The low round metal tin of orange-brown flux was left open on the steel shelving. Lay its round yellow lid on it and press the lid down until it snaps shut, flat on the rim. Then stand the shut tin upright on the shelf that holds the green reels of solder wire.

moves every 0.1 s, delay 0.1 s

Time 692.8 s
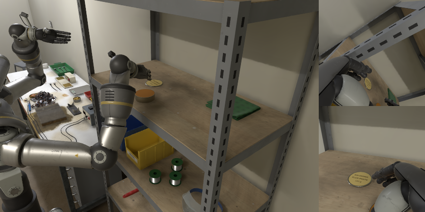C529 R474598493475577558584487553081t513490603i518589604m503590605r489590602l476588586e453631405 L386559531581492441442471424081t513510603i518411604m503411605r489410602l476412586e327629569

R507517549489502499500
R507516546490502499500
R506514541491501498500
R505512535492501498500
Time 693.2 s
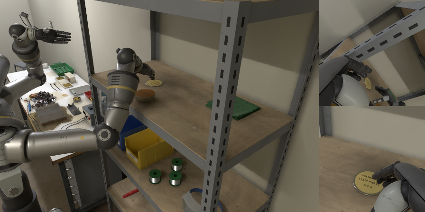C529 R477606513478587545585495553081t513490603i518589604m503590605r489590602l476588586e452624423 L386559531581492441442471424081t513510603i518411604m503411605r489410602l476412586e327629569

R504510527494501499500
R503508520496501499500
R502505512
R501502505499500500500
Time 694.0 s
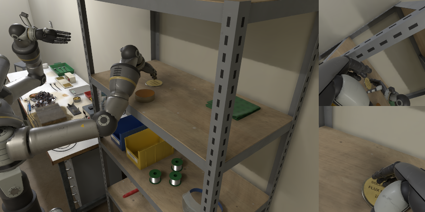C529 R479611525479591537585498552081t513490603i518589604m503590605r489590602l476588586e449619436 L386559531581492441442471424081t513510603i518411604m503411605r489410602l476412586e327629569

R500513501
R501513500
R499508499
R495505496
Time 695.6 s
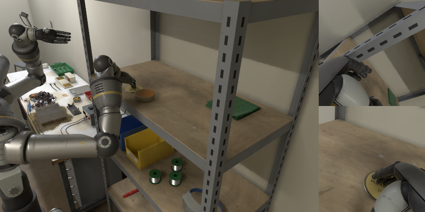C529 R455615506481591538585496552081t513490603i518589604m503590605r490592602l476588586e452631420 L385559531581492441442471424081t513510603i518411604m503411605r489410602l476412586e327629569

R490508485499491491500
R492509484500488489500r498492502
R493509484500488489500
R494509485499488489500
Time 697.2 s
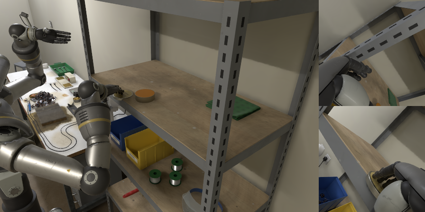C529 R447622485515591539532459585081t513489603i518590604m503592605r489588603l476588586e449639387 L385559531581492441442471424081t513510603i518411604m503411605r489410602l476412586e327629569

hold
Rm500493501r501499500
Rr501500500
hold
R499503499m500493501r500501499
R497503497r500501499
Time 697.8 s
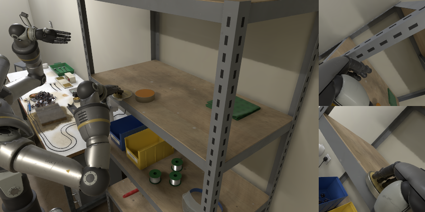C529 R446622485515591539532459585081t513489603i518590604m503591605r490588603l476588586e449639387 L385559531581492441442471424081t513510603i518411604m503411605r489410602l476412586e327629569

Rm500492501r500501499
R498502499t500502501i500497501m500494501r500499500l500499501
R499495500t500505501i500495501m500493500r500495500l500496502
R500489500500499500500t500508501i500492501m500490500r500492500l500494503
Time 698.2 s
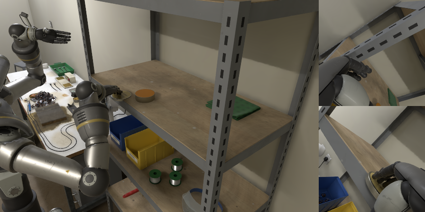C529 R446621484515591538532459585081t513490603i518589604m503590605r490588602l476587586e449639387 L385559531581492441442471424081t513510603i518411604m503411605r489410602l476412586e327629569

R505491501506500498500t500510501i500490500m500490500r500490500l500493504
R509496503512501496500t500510500i500490500m500490500r500490500
R510499503515501494500t500507500i500490500m500490500r500489500l501494503
R511500503516500494500t500504499i500490500m500489500r500489500l501493502
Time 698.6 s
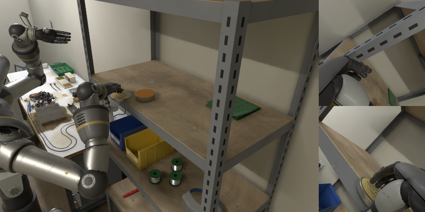C529 R448618485518585549531448580062t513502606i518576605m503576605r490576602l476579590e448640385 L385559531581492441442471424081t513510603i518411604m503411605r489410602l476412586e327629569

R510500504516500494500t500503498i500489500m500489500r500489500l500491501
R509501503514501494500t500506499i500489500m500489500r500489500l500490500
R506501502509501496500t500509500i500488500m500489500r500489500l500490500
Rt500511500i500488500m500488500r500489500l500490500
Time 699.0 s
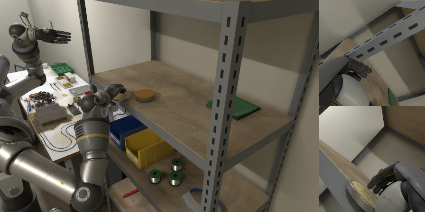C529 R452618487526571565526430566043t513508604i517563605m503563605r490562602l477568592e444647379 L386559531581492441442471424081t513510603i518411604m503411605r489410602l476412586e327629569

Rt500512500i500495500m500495500r500495500l500489500
Rt500504500i500495500m500495500r500495500l500495500
Rt500504500i500495500m500495500r500495500l500495500
Rt500504500r500495500l500495500
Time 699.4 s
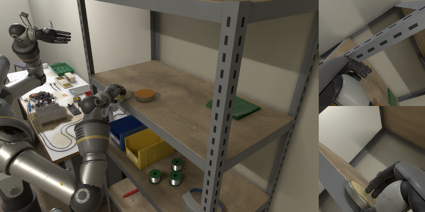C529 R453618487526570566526429565024t513518604i517554605m503554605r490554602l477557592e443649378 L386559531581492441442471424081t513510603i518411604m503411605r489410602l476412586e327629569

Rt500505500i500494500m500495500r500495500
Rt500505500i500494500m500495500r500495500l500495500
Rt500505500i500494500m500495500r500495500l500495500
Rt500501500i500497500m500499500r500494500l500495500
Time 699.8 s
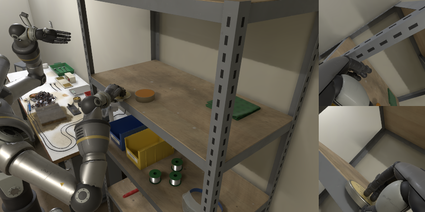C529 R453618487526570566526429565014t513522605i518547606m503548606r490547602l477551592e443649379 L386559531581492441442471424081t513510603i518411604m503411605r489410602l476412586e327629569

Rt501509498i500495498m501498499l500493500
Rt501518494i499491496m501496497
Rt502524492i499489495m501494497r500496498
Rt502521492i499489495m500494497r501495498
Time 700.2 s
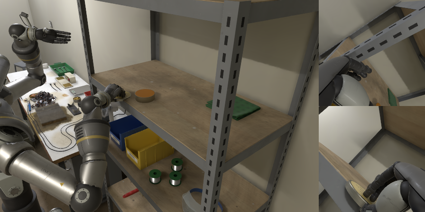C529 R453617487527570567525428565009t513525604i517546606m504548605r489544603l476544592e443649378 L385559531581492441442471424081t513510603i518411604m503411605r489410602l476412586e327629569

Ri499487494m500492496r501494497l500498500
Rt502518494
Ri500486494m500491496
hold
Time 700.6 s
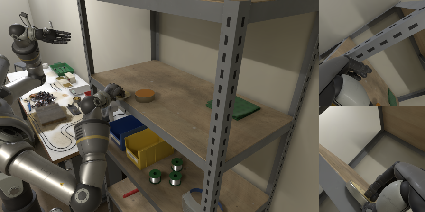C529 R453617487527569567525428564007t513527603i515546605m503548605r489544603l476542592e443649378 L385559531581492441442471424081t513510603i518411604m503411605r489410602l476412586e327629569

R501502500
R502493503
R503483506
R504471510
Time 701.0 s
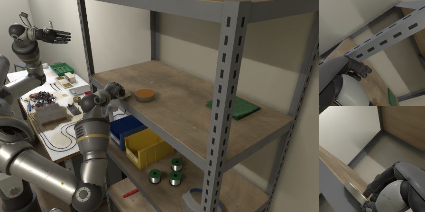C529 R453614488527569567525428564002t514530603i518544605m503545604r490542602l476542592e444648380 L385559531581492441442471424081t513510603i518411604m503411605r489410602l476412586e327629569

R505462511t499515495i498487495m501495499l500499500
R508458505502505499500i498487495l500498500
R512462496504511498500i499485494m501496499r500498499
R523479487505513497500t500513495i502482493m500494498r500501500
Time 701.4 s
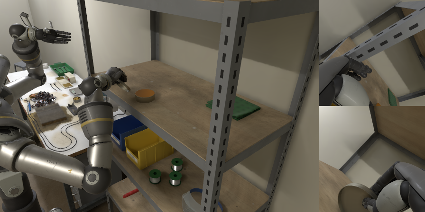C529 R456599491530568566528427562000t513533602i514544605m504542604r490539601l476541592e449641390 L386559531581492441442470424081t513510603i518411604m503411605r489410602l476412586e327629569

R534496482505513497500t500514495e496507488
R536504481505512497500t499515494i498485493r500499500
R530505484504510497500
R523504488503508498500
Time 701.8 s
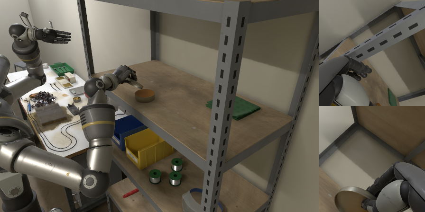C529 R470596484545562564535422551000t513531604i517542605m503541605r490541601l476540592e449641387 L386559531581492441442470424081t513510603i518411604m503411605r489410602l476412586e327629569

R517503491503506499500t500517493m501496498r501497499
R510502495502504499500
hold
hold
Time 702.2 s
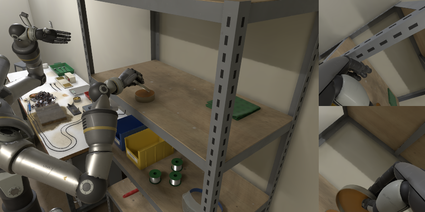C529 R476597480551559562538419546000t513532603i515542605m503541605r490540601l476540592e447643383 L386559531581492441442471424081t513510603i518411604m503411605r489410602l476412586e327629569

hold
hold
R499507498
R497514497
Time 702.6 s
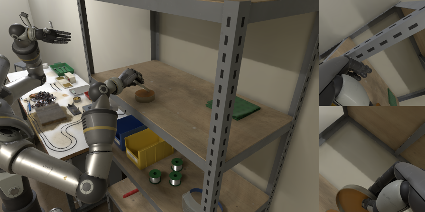C529 R476597480551559562538419546000t513532603i515542605m503541605r490540601l476540592e447643383 L386559531581492441442471424081t513510603i518411604m503411605r489410602l476412586e327629569

R496517495
R495516494
R496516495
R497516496
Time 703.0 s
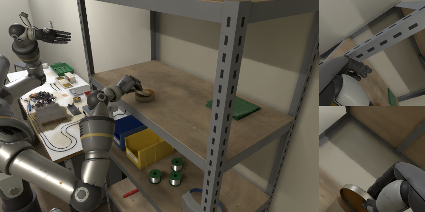C529 R474604478551559562537419546000t513531604i515542605m503541605r491540601l476540592e444646378 L385559531581492441442471424081t513510603i518411604m503411605r489410602l476412586e327629569

R499515498
R499514499
R500512500
R501510501t500515495i501488495m501496498
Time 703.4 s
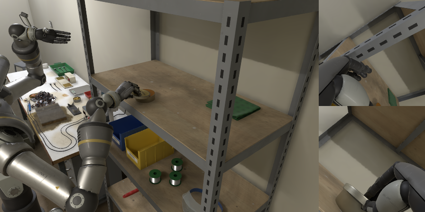C529 R473609477552558563536418545002t512529604i515542605m503543605r490540602l476540592e441649374 L385559531581492441442471424081t513510603i518411604m503411605r489410602l476412586e327629569

Rt500505499i501496499m500498500r500499499
Rt500501500i499500500m500499500r500499500
Rt500501499i499501500m499500500r500500499l500501500
Rt500502499r500501500l500502500
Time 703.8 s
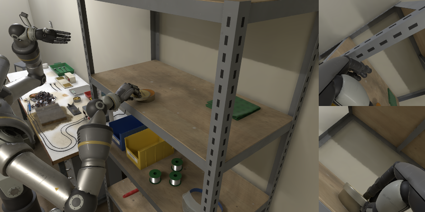C529 R473611477552558563537419545006t512525605i515543606m503544605r490541602l476540592e441649373 L385559531581492441442471424081t513510603i518411604m503411605r489410602l476412586e327629569

Rt500503499i500502500m500501500
Rt500501499i500504500m500503500r500503500l500504500
Rt501497499i500511499m501509499r500508500l500508500
Rt501493499i501518498m501513499r500509500l500512500
Ri502519497m501509500r500512501l500511500
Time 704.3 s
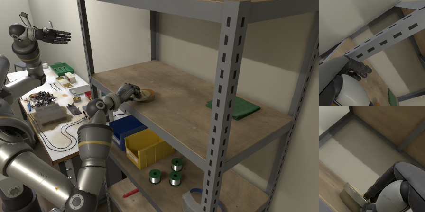C529 R473611477551559562537419546010t512524604i515546606m502548605r490544601l476544592e441649374 L385559531581492441442471424081t513510603i518411604m503411605r489410602l476412586e327629569

Rt500497500i502509499r499509501
Rt500501501i501499501l501506500
Rt500503501
Rt500503500
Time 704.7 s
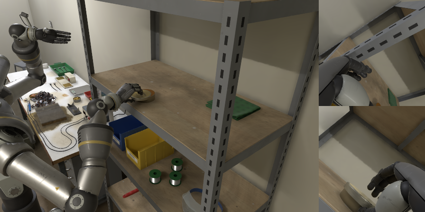C529 R473611477551559562538419546027t513519604i517559605m503557605r489557602l477557592e441649374 L385559531581492441442471424081t513510603i518411604m503411605r489410602l476412586e327629569

hold
Ri501499500
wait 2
R494500497
R488499494
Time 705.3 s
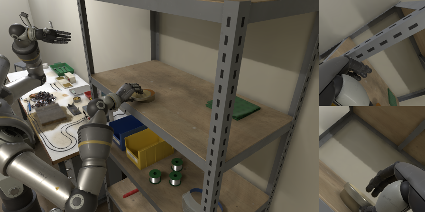C529 R473611477551559562538419546023t513522604i518557605m503557605r489557602l477558592e441649374 L386559531581492441442471424081t513510603i518411604m503411605r489410602l476412586e327629569

R488495494
R494492496
R504493503
R512497509
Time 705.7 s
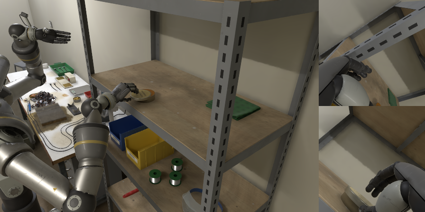C529 R469609475551559562538419546023t513522604i518557605m503557605r489557602l477558592e441647372 L385559531581492441442471424081t513510603i518411604m503411605r489410602l476412586e327629569

R512499510
R508500507
R504500503
hold
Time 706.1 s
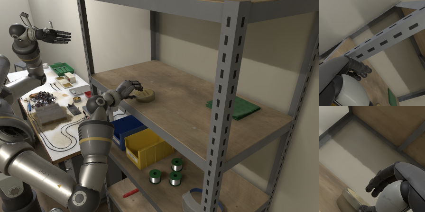C529 R474609479551559562538419546023t513522604i518557605m503557605r489557602l477558592e443648376 L386559531581492441442470424081t513510603i518411604m503411605r489410602l476412586e327629569

hold
hold
R501500501
hold
R501500501
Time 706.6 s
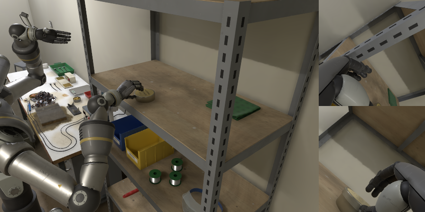C529 R474609479551559562538419546023t513522604i518557605m503557605r489557602l477558592e443648377 L386559531581492441442471424081t513510603i518411604m503411605r489410602l476412586e327629569

Rt500497500i500503500m500503500r500503500l500504500
R498496498t500494500i500507500m500507500r500507500l500507500
R495492496499500501500t500491500i500510500m500510500r500510500l500509500
R497488497496499506500t500489500i500511500m500511500r500511500l500508500
